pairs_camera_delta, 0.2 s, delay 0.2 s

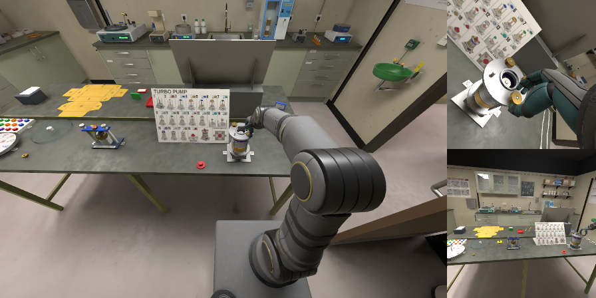R 120 -77 698, 0 61 79, -6 -79 61, 33, tips 13 16 104, 20 62 105, 5 63 105. Base. Head 0 50. Camera 687, 0 -64 -77

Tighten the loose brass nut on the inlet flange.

position x=+0 y=-2 z=-1 rotation rx=+0.3 ry=-30.2 rz=-34.7 grip=+1 thumb thumb_x=+0 thumb_y=+0 thumb_z=+0 index index_x=+0 index_y=+0 index_z=+0 middle middle_x=+0 middle_y=+0 middle_z=+0 | base forward=+0 left=+0 turn_left=+0.0
